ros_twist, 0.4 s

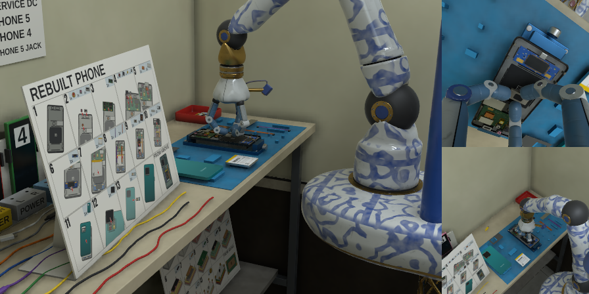R 460 -57 34, 0 0 -100, 1 100 0, 15, tips 0 -16 132, 14 8 132, -13 7 133. Base. Camera -145 1287 477, 41 -86 -31, -90 -43 0

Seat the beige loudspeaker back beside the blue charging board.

twist: {linear: {x: -0.085, y: -0.002, z: 0.038}, angular: {x: 0.00, y: 0.00, z: 0.00}}
gripper: {position: 0.000}
thumb: {thumb_x: 0.000, thumb_y: 0.000, thumb_z: 0.000}
index: {index_x: 0.000, index_y: 0.000, index_z: 0.000}
middle: {middle_x: 0.000, middle_y: 0.000, middle_z: 0.000}
cmd_vel: {linear: {x: 0.000, y: 0.000}, angular: {z: 0.000}}
